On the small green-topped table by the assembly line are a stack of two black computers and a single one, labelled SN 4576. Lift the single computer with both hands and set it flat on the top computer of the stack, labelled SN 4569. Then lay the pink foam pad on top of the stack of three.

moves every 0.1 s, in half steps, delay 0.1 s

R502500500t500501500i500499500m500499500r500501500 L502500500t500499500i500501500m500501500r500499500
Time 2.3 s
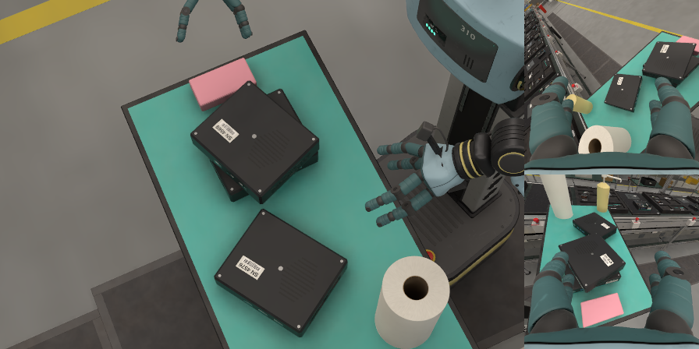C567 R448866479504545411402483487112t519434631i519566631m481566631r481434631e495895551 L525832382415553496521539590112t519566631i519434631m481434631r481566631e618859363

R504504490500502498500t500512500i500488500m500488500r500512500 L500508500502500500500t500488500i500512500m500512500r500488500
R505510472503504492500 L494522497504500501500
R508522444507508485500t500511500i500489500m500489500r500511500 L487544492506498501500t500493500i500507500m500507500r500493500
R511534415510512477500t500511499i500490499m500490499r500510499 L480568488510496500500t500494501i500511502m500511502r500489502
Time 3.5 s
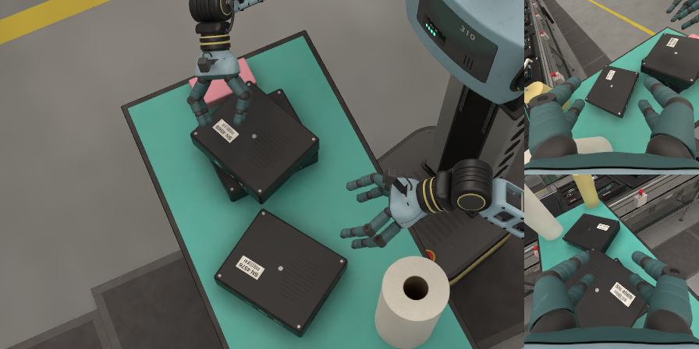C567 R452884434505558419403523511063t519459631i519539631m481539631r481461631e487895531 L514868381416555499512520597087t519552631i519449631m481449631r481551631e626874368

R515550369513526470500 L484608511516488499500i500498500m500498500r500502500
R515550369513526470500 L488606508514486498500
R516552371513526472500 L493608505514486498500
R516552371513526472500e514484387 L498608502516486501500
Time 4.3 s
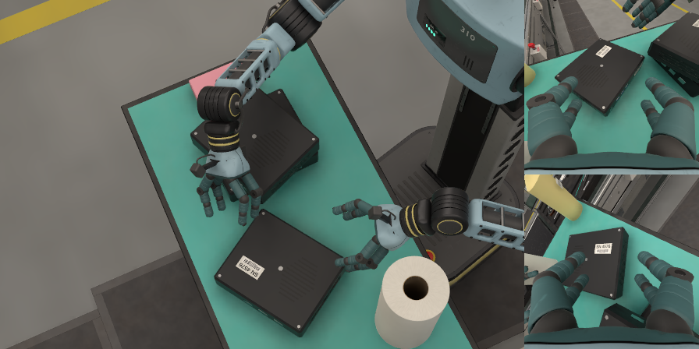C567 R456901392504569428422548541069t519457631i519543631m481543631r481457631e489889495 L511903381416555497497502600090t519553631i519447631m481447631r481553631e633886377

R508520453506512491500 L507540495
R504508478
R501502494500504498500 L502506502500498500500
hold
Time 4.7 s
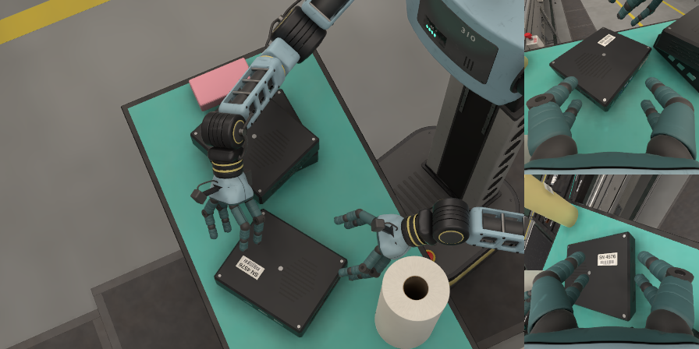C567 R457904386504571429427550546069t519457631i519543631m481543631r481457631e490886490 L512908380416554496495500600090t519553631i519447631m481447631r481553631e634887378

hold
hold
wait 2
R501498506 L501498504
hold
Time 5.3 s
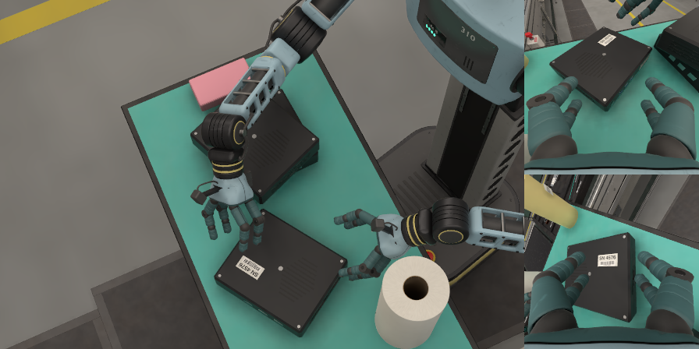C567 R457904385503571429427550546069t519457631i519543631m481543631r481457631e490886490 L512908380416554496495500600090t519553631i519447631m481447631r481553631e634887378

hold
L501498504
hold
hold
R504516503 L499516504
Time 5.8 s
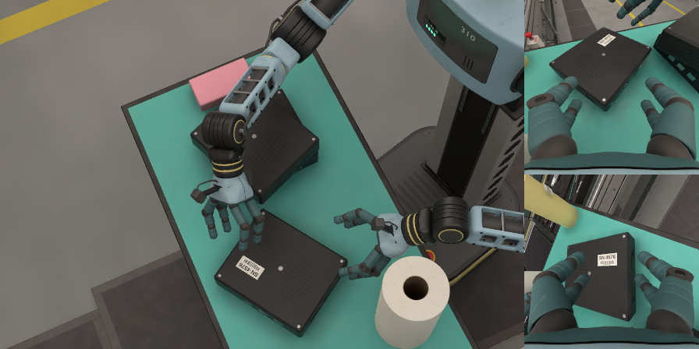C567 R457904386503571429427550546069t519457631i519543631m481543631r481457631e490887490 L512908380416554496495500600090t519553631i519447631m481447631r481553631e634887378

R508536501 L497536508
R513556496 L492556511
R517560493 L487560514
R524544488 L480546519
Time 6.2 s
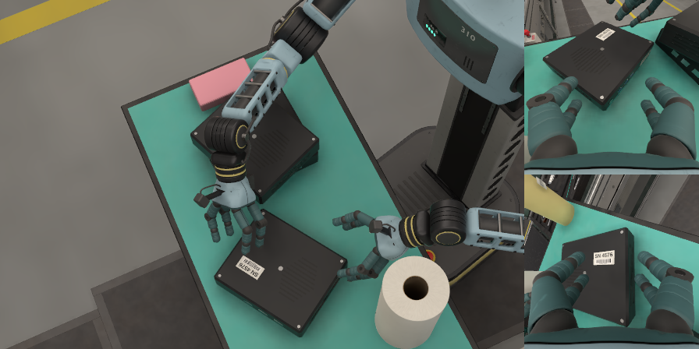C567 R458911385503571429427550546069t519457631i519543631m481543631r481457631e492889490 L511915381416554496495500600090t519553631i519447631m481447631r481553631e634890381

R527526486 L476526522
R525510486498496502500 L481508525500504500500
R520502489495490503500 L491502527500506500500
R516500493493484507500 L503500529500510500500
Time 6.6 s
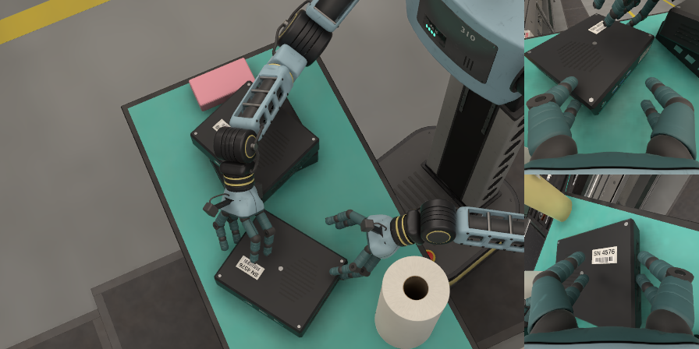C567 R462914383504570429426550545069t519457631i519543631m481546630r481457631e494890489 L508918384416554497496500600090t519553631i519447631m481443630r481553631e631894383

R511500494493480507500m500496501 L509500530500514502500m500505501
R509502493490478508500m500493501 L513498531502516502500m500508502
R509502493491478507500m500492502 L513498533502516502500m500510502
R511504494489478506500m500490502 L514498535502516500500m500511502
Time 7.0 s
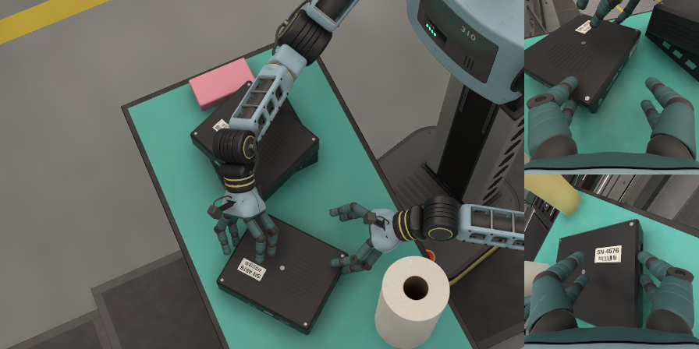C567 R463914382508568427419547535069t519457631i519543631m481549630r481457631e493889489 L510919388416554501502500600090t519553631i519447631m481441629r481553631e632893382

R513502494489478506500m500489502 L514498537500518500500m500512503
R513504494489478506500m500487501 L514498537500518500500m500512503
R516504493489476506500m500486501 L512498539500518502500
R517504493489476504500m500485501 L512500539502518502500m500511502
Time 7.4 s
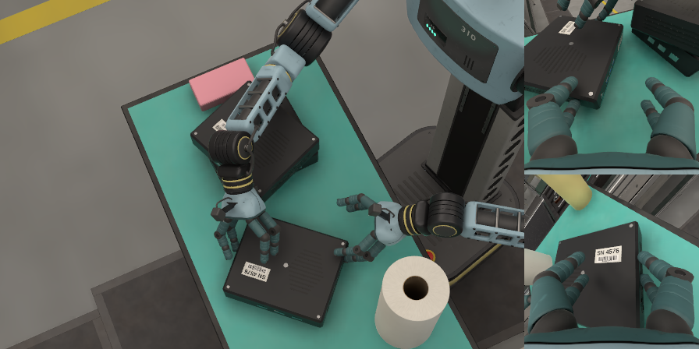C567 R464914380514564425412544520069t519457631i519543631m481550631r481457631e493889489 L513918394417554509510500599090t519553631i519447631m481446631r481553631e635889381

R520504491489476504500m500483501 L512500539502520502500m500510502
R522504492491478503500m500482501 L510500538502520502500
R524504492491478503500m500480500 L509500540502520500500
R526504492491478503500m500479500 L509500542500520502500
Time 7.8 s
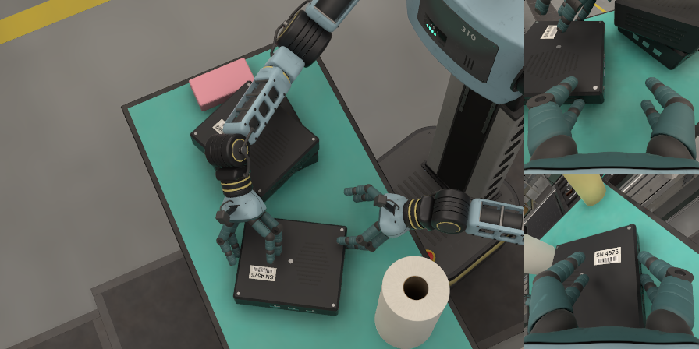C567 R466914379521561424409541508069t519457631i519543631m481550631r481457631e493888488 L515918399417554515518500598090t519553631i519447631m481452632r481553631e636887380

R527504495490476500500m500478500 L509500542500520502500m500501501
R529504495492476501500m500477500 L509500542500518502500m500496500
R529504495492476501500 L509500542502518502500m500491500
R531502495492478501500m500478499 L509500542502518502500m500487499
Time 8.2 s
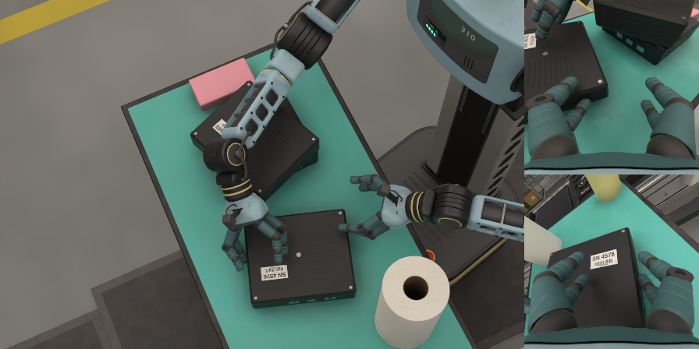C567 R470915377530558424408538492069t519457631i519543631m481546631r481457631e493886485 L517918406419554523527500596090t519553631i519447631m481461632r481553631e637886379

R533502498492478499500m500478499 L509500542500518502500m500484499
R536500500494478499500m500479498 L507500542500516502500m500482498
R536500502496478497500 L507500542500516502500m500480497
R534500504498480498500 L505500539500514502500m500477497
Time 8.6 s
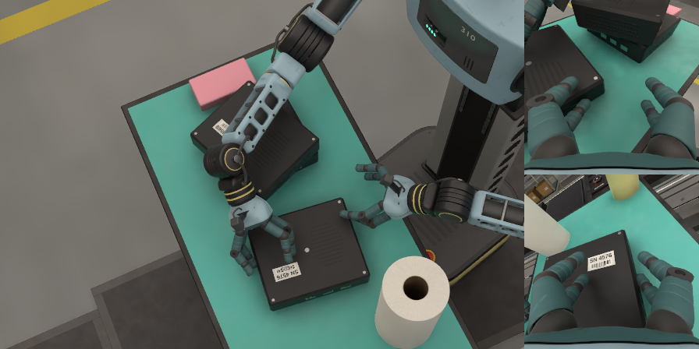C567 R474915377537556426409536481069t519457631i519543631m481544631r481457631e494885483 L519918412421553529534500594090t519553631i519447631m481460632r481553631e637885378

R529500507499484496500 L504500533499512504500m500476496
R521500506501488496500 L502500523m500475495
R515500507501494496500 Lm500474494
Rm500479498 Lm500473494
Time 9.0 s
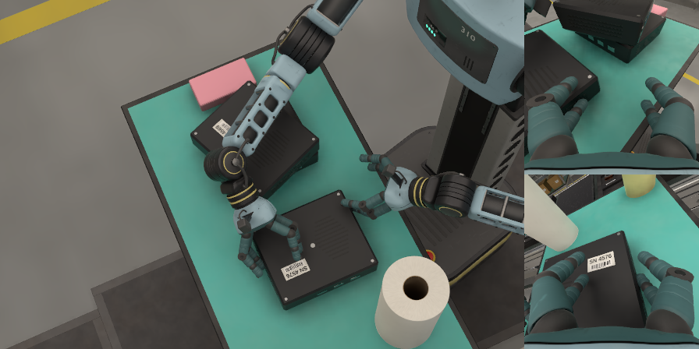C567 R478915377544555429411536472069t519457631i519543631m481544631r481457631e494882481 L520919418422552533539500592090t519553631i519447631m481455632r481553631e637886379

Lm500473493
Lm500472493
Rm500478498 Lm500471492
L502492502m500470492
Rm500477497 L513482506m500469491
R515500509504500499500 L519460505498502502500m500469491
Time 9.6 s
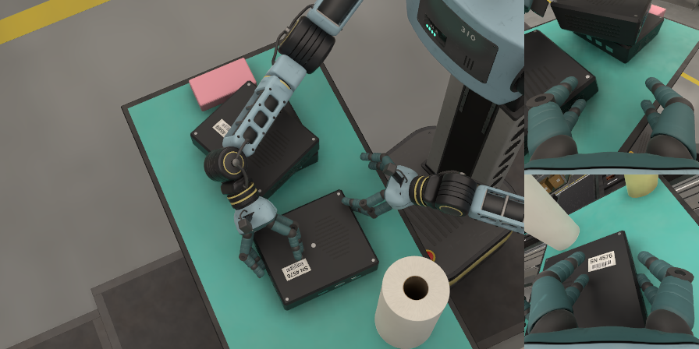C567 R478915377544555429411536472069t519457631i519543631m481544631r481457631e495883481 L521918418422553534539499592090t519553631i519447631m481451632r481553631e638885379

R528500515506496499500m500477497e509516508 L516434501498506502500m500472490
R547500524508492501500e512528514 L512426490498512502500m500476491
R564500531510488502500 L510440475498518502500m500480492
R567498532509488506500 L514464468498522502500m500506502
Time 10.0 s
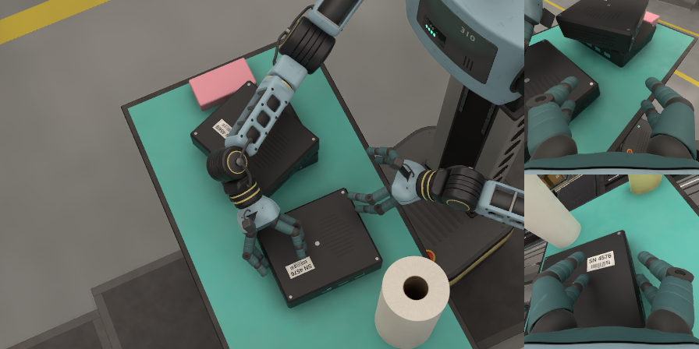C567 R482915379546557432411535470069t519457631i519543631m481531630r481457631e496887483 L524909417423553536542500591090t519553631i519447631m481427625r481553631e639877375

R570500530509486506500m500509502 L517478460500524502500m500520507
R572500529507484505500m500513502 L520486457500522502500m500521507
R574500527506484503500m500516502 L526488454500520500500m500514504
R575500525504484501500m500513500 L535488451498514498500m500507502
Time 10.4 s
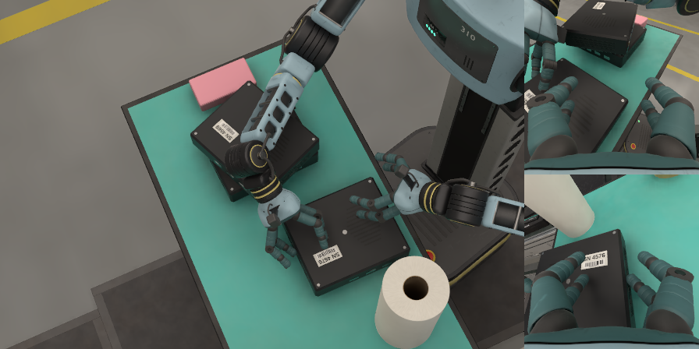C567 R494915383548562439412534465069t519457631i519543631m481535631r481457631e498892488 L527905411428553545553501585090t519553631i519447631m481442630r481553631e642867372

R575500523502484498500m500509500 L541488448497510495500m500504501
R568500518500486498500m500505500 L547490449495502493500m500502500
R560500517500486498500e518518503 L553494452495498493500
R537494508498490500500 L556496457493492491500
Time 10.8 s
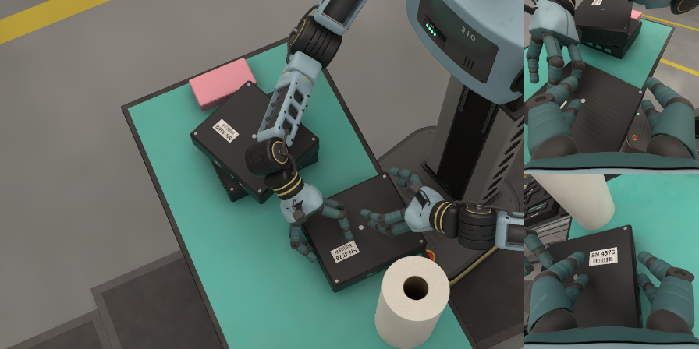C567 R506915386553563444416534459069t519457631i519543631m481547631r481457631e500895490 L534904402432555547557500582090t519553631i519447631m481447631r481553631e647854372

R508486499500492500500m500497500 L558500459493490491500
R487468496499488506500m500496500 L559502462494486489500
R480448501498480512500m500496500 L559504462494486489500
R482442511495472519500m500497500 L561508462492486486500
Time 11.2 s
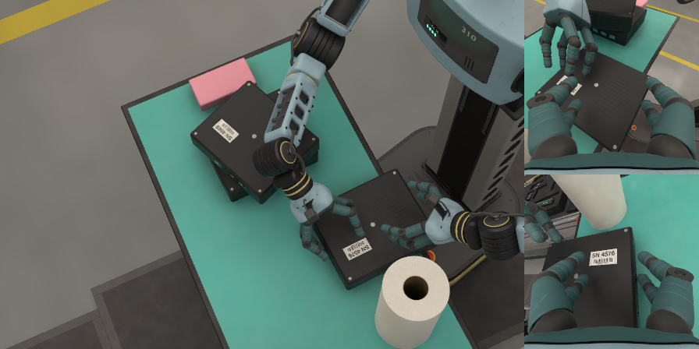C567 R508914386555564446417533455069t519457631i519543631m481546631r481457631e500895488 L542904395432560542553500585090t519553631i519447631m481447631r481553631e649839374

R483454527494466523500 L563510464492490486500e523452532
R479472539494462525500 L560514468494496487500e525472529
R475488548492460525500 L553514475494500489500e523490522
R473500552492460523500 L540512483495502491500e516500515
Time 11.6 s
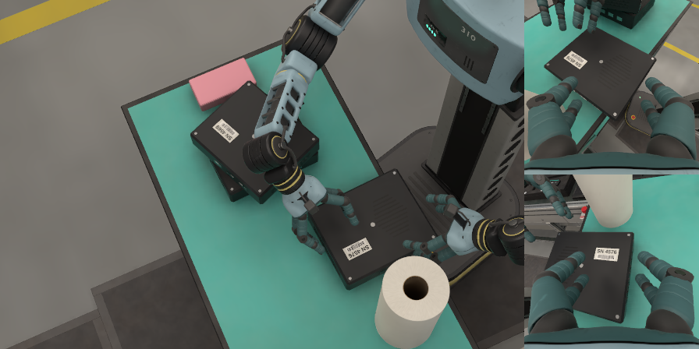C567 R504906390556570455425520437069t519457631i519543631m481544631r481457631e494888486 L553906388434567535547500588090t519553631i519447631m481447631r481553631e654829381

R470502554492460523500 L522506490
R470506554492460523500
R473504552492462523500
R476502545493466519500 L501500504
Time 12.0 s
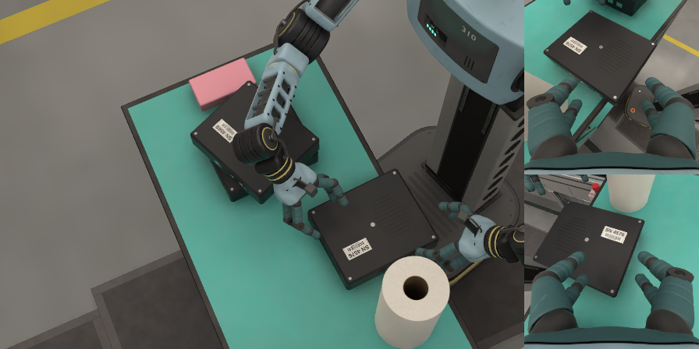C567 R499906399556575464439507421069t519457631i519543631m481544631r481457631e490886489 L557907386437569535548500588090t519553631i519447631m481447631r481553631e655829382

R482502535495474515500 L501500504
R490500525496482510500
hold
R499500508
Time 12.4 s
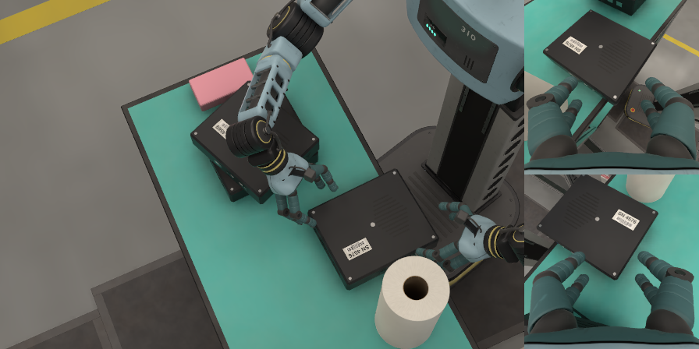C567 R497907404554579470450500413069t519457631i519543631m481544631r481457631e489885491 L557907386437569535548500588090t519553631i519447631m481447631r481553631e655829382

hold
hold
hold
R508512501t500494500i500506500m500505500r500494500 L493512507
R514526498t500490500i500510500m500509500r500490500 L486528510e491536480
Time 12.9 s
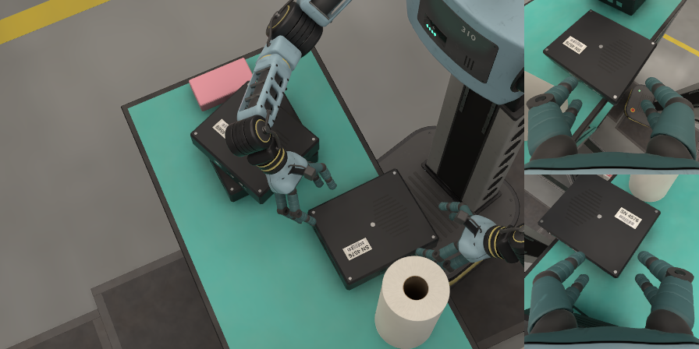C567 R496907404554579470452500412071t519456631i519544631m481544631r481456631e488885491 L557908386437569535548500588090t519553631i519447631m481447631r481553631e655829382

R525546496m500509500e519522497 L476546512
R530556493i500506500r500494500e523526498 L469554515
R536550492 L463548516
R540536491 L460534517
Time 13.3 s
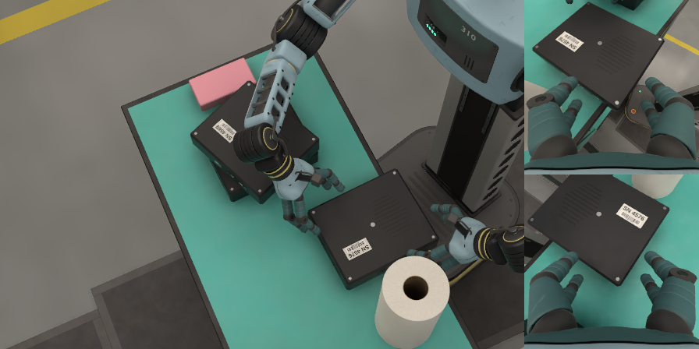C567 R500914403554579470452500412088t519448631i519552631m481552631r481448631e491888491 L553915387437569535549500587090t519553631i519447631m481447631r481553631e653836378

R540520491 L460520517
R540508493 L464508518
R534502492 L469504517
R530500493 L473500514
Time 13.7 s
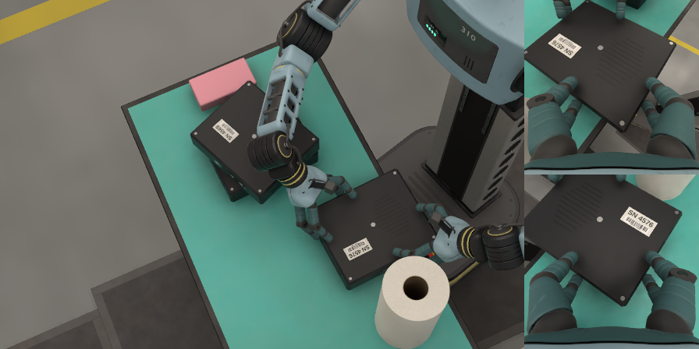C567 R507918401553579470452500412089t519447631i519553631m481555631r481446631e494891491 L546919390437570535548500588090t519553631i519447631m481446630r481554631e649846374

R525500494 L478498512
Rm500497501 Lm500505502r500497501
Rm500495501r500507502 Lm500507502
L488498512m500508503r500495502
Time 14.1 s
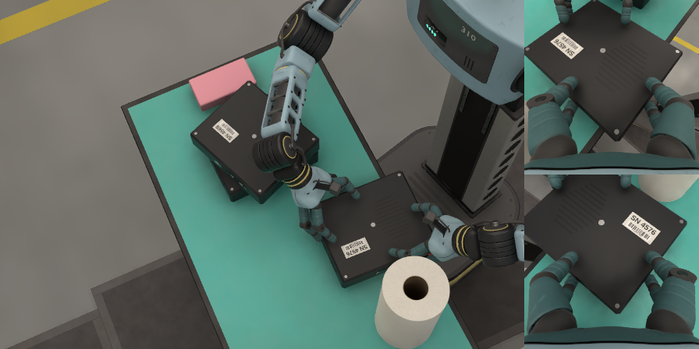C567 R508918401553580471452500412089t519447631i519553631m481557630r481442629e494891491 L545919390438571534547500588090t519553631i519447631m481442629r481557630e649848373

Rm500494502r500508503 Lm500509503r500494502
Rm500493502r500509503 Lm500509503r500493502
R517494495m500492502r500510503 L488494512m500510503r500492502
R517484495m500491502r500511503 L488484512m500511503r500491502
R517470495r500512503 L488470512m500512503r500490502
R519452495m500490502r500513503 L489452514m500513503
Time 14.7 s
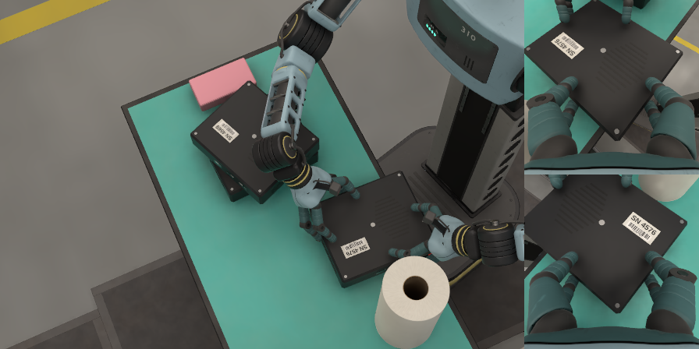C567 R507917401553580472452500412089t519447631i519553631m481557630r481443630e493890490 L545918389438571533547500588090t519553631i519447631m481443630r481557630e649847373

R519442497m500489502r500514503 L489442514m500514503r500489502
R519440497m500488502 L489438514m500515503r500488502
R519446497r500515503e503488482 L489446514m500516503
R517456495m500487503r500516503e505492483 L487456514r500487502
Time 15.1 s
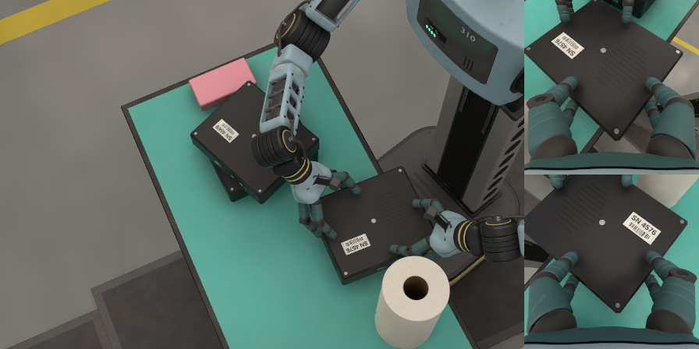C567 R508909401553580472452500412089t519447631i519553631m481557630r481443630e492887489 L545910389438571533547500588090t519553631i519447631m481443630r481557630e650841375

R517470495m500486503r500517503 L487470514m500517503r500486502
Rm500485503 Lm500518503
Rm500484502r500518502 L489488514m500519503r500485502
Rr500519502 Lm500520503r500484502
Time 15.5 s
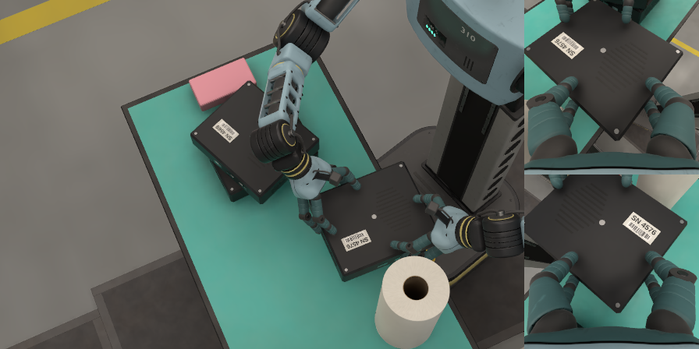C567 R507905401553580472452500412089t519447631i519553631m481557631r481443631e492887488 L545905389438571533547500588090t519553631i519447631m481443630r481556630e651839375

R519494495m500483502r500520502 L489494514
Rm500482502 Lm500521503r500483502
R517492497r500521502 L487494514m500522503r500482502
R512480500m500481502 L483480517m500523503
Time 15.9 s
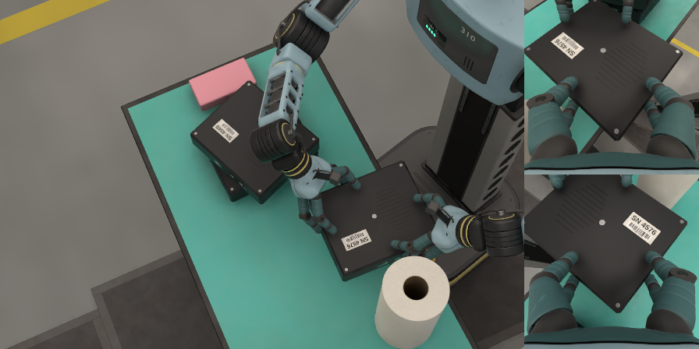C567 R507905401553580472452500412089t519447631i519553631m481557631r481443630e492887488 L545905389438571533547500588090t519553631i519447631m481443630r481556630e651839375

R505462507m500480502r500522502 L475460524m500524502r500481502
R493434517497504495500m500479502r500523502e479476504 L464432532501506504500m500525502
R483414529497506495500m500478502e465466514 L452414542501508504500r500480502
R470408545495510493500r500524502e453464535 L438408554501514504500m500526502r500479502
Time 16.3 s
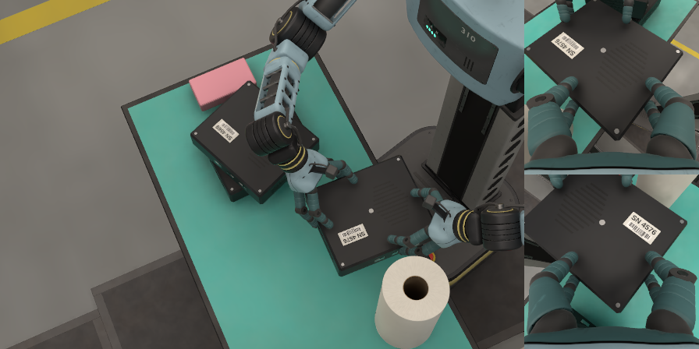C567 R505898403553580471452500412089t519447631i519553631m481557631r481444630e490885488 L542899391438571533547499588090t519553631i519447631m481443630r481556630e651840375

R461416560493514491500m500477501e450472552 L426416562501516506500r500478502
R454438575493520491500m500477501r500525502 L417438569503522507500m500527502
R451460585492524488500m500476501r500526502 L412460574503526507500m500528502r500477502
R450480591492526488500r500527502 L409478580503528505500m500529502r500476502
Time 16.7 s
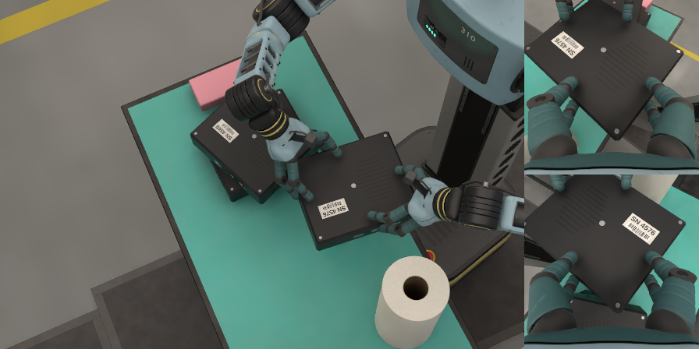C567 R495885415552578465444500417089t519447631i519553631m481556630r481443630e480880500 L531886400441571539555500583090t519553631i519447631m481444630r481556630e637862368

R449490593492528488500m500475502r500527502 L407488581503530505500
R449494593492530490500m500474502r500528502 L405492581503532505500m500530502r500475502
R450496589490532490500r500529502 L403494577503534505500r500474502
R449498582488534490500m500473501 L401496570503536505500m500531501
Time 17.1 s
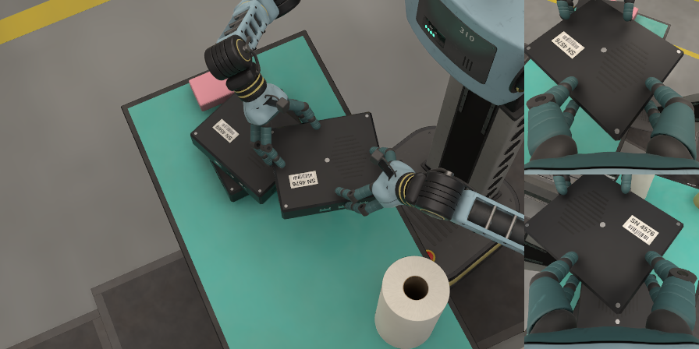C567 R485884429549575456433500426089t519447631i519553631m481556630r481444630e478883514 L518885409447571547566499575090t519553631i519447631m481444631r481557630e620873367

R448498576486536487500m500472501r500530502e518522594 L398496561503538505500r500472501
R448498568486538487500m500471501r500531502e523520589 L395496555503542505500m500532501
R449498562486540489500e528518584 L392496550503544505500m500532501r500471501
R447498558483542491500m500470501r500532501e530514582 L390496548503544505500m500533501r500470501
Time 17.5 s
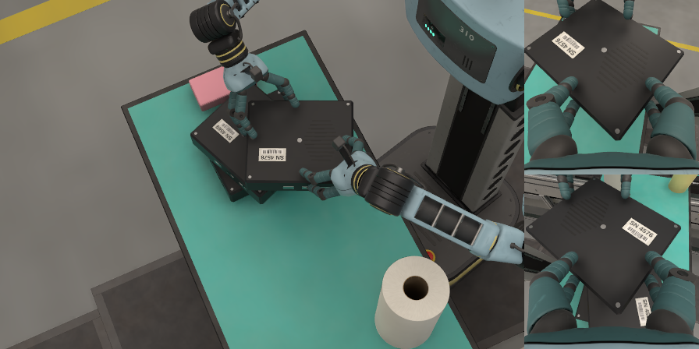C567 R474884443543569442420500440089t519447631i519553631m481556630r481444630e480886531 L503885416458571557580499560090t519553631i519447631m481444630r481557630e597877369

R450498556483544491500e535514579 L390496548503544505500r500469501
R450498554483544493500m500469501r500533501e538514574 L390496550503546505500
R453500551483542493500m500468501r500534501 L394500549503544505500m500534501r500468501
R465518539483536495500 L415516546503538505500r500467501
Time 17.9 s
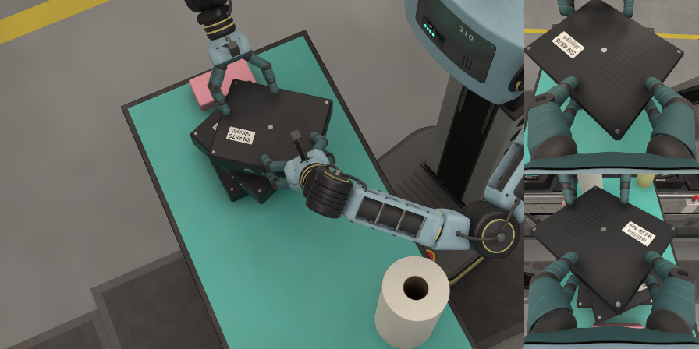C567 R462884455528563428407500464089t519447631i519553631m481556630r481444630e487887549 L482885421475571566593499537090t519553631i519447631m481444631r481557630e569872380

R480536523484530497500m500467501r500535501 L439534538503530505500m500535500
R495544505490520498500m500466501 L467542529503522505500r500466500
R505540493492512499500r500536501 L486538522m500536500r500465500
R511530486m500465501r500537501 L499528520m500537500
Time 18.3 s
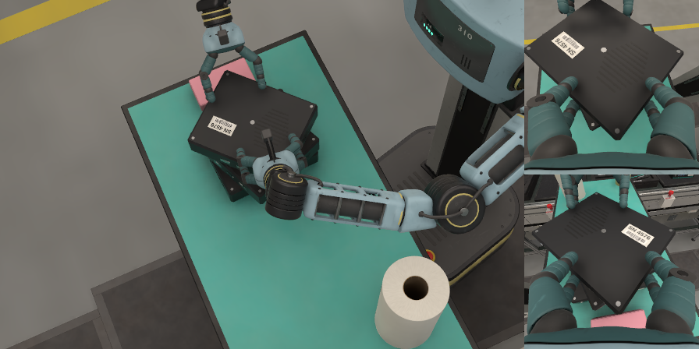C567 R457890460520559422403500475089t519447631i519553631m481556630r481444630e492890554 L474891423482571568597499526090t519553631i519447631m481444630r481556630e560868387

R511524486 L502520521r500464500
Rm500464500r500538500 L502512521m500538500
Rm500463500r500538500 Lr500463500
Rr500539500 Lm500539499r500462499
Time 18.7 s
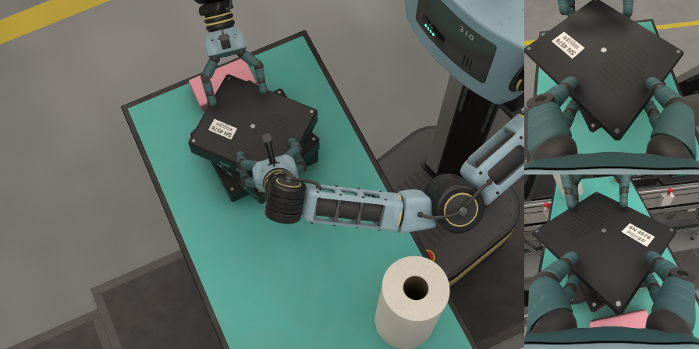C567 R458893460519559422403500476089t519447631i519553631m481556630r481444631e495891556 L474894423482571568597500525090t519553631i519447631m481444631r481556630e560869388

Rm500462500
Rm500461500r500540500 Lm500540499r500461499
Rr500540499 Lr500460499
Rm500460499r500541499 Lm500541499
Lr500459499
Rm500459499r500542499 Lr500459498
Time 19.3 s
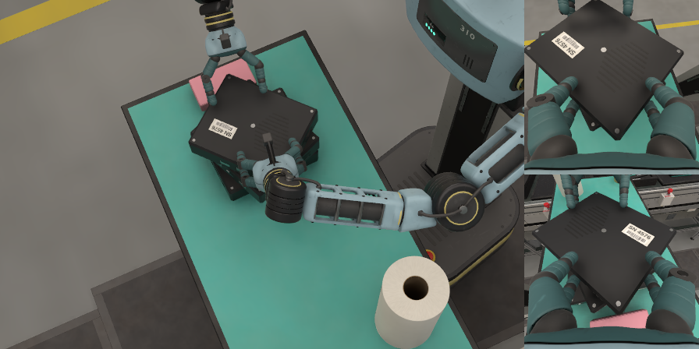C567 R458893460519559422403500476089t519447631i519553631m481556630r481444631e494891555 L474894423482571568597500525090t519553631i519447631m481444631r481556630e560869388

Rm500458499 Lm500542498r500458498
hold
Rm500457499r500543499 Lm500543498r500457498
Rm500457498r500544498
Rm500456498 Lm500544498r500456497
hold
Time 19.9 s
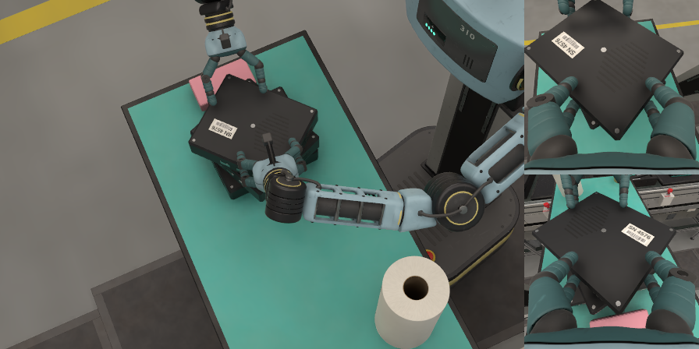C567 R458893460519559422403500476089t519447631i519553631m481556630r481444631e494891555 L474894423482571568597500525090t519553631i519447631m481444631r481556630e560869388

Rm500455498r500545498 Lm500545497r500455497
hold
Lr500454497
Rm500455497
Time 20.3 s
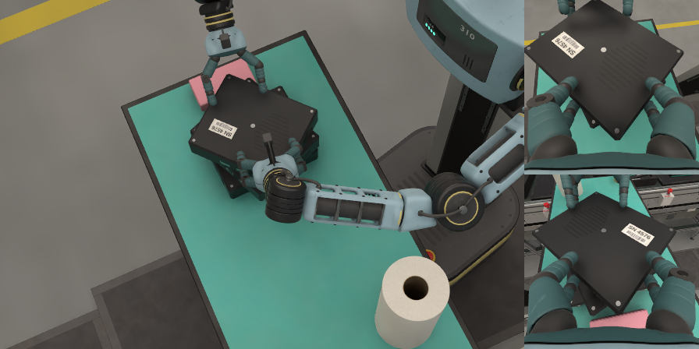C567 R458893460519559422403500476089t519447631i519553631m481556631r481444631e494891555 L474894423482571568597500525090t519553631i519447631m481444631r481556630e560869388

Rr500545497
Rm500454497
hold
Rr500546497 Lm500546497
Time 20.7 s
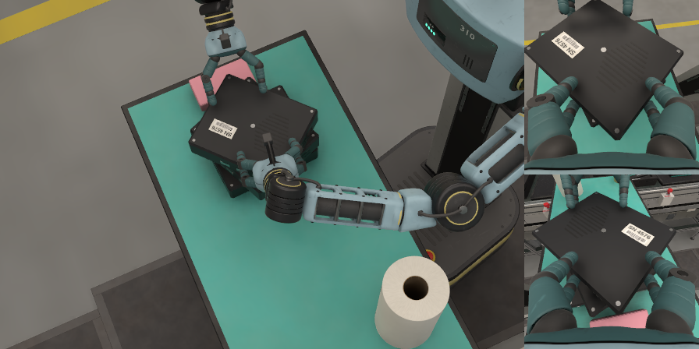C567 R458893460519559422403500476089t519447631i519553631m481556631r481444631e494891555 L474894423482571568597500525090t519553631i519447631m481444631r481556630e560869388

hold
hold
hold
hold
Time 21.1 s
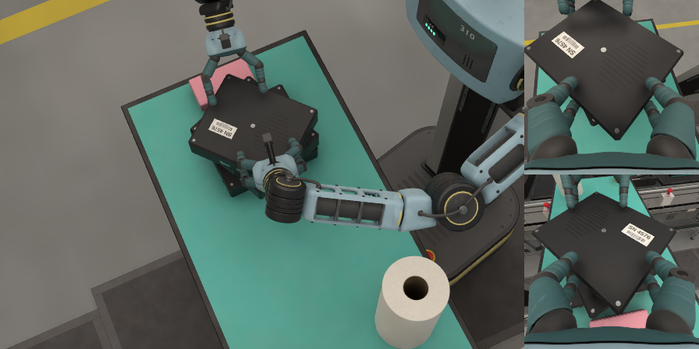C567 R458893460519559422403500476089t519447631i519553631m481556631r481444631e494891555 L474894423482571568597500525090t519553631i519447631m481444631r481556630e560869388

hold
hold
hold
R507502485t500498500i500502500m500455498r500545498 Lt500502500i500499500m500545498r500455498
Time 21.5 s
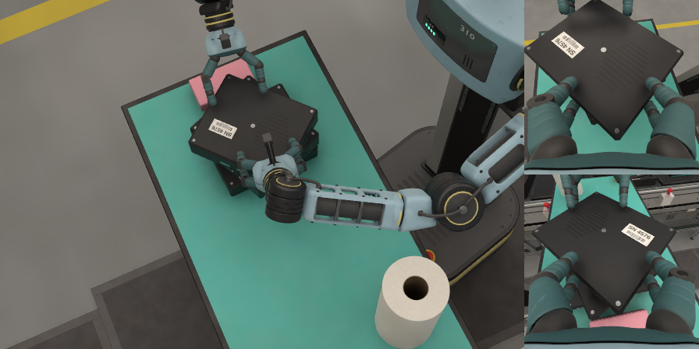C567 R458893460519559422403500476089t519447631i519553631m481556631r481444631e494891555 L474894423482571568597500525090t519553631i519447631m481444631r481556630e560869388

R503502492t500492500i500508500m500461502r500539502 L506502511t500508500i500492500m500538502r500461502
R499502504t500492500i500508500m500463503r500537503 L510502500m500537503r500463503
R495502515m500464504r500536504 L514504488m500536504r500465504
R492500523m500466503r500535503 L516502478m500535503r500467503
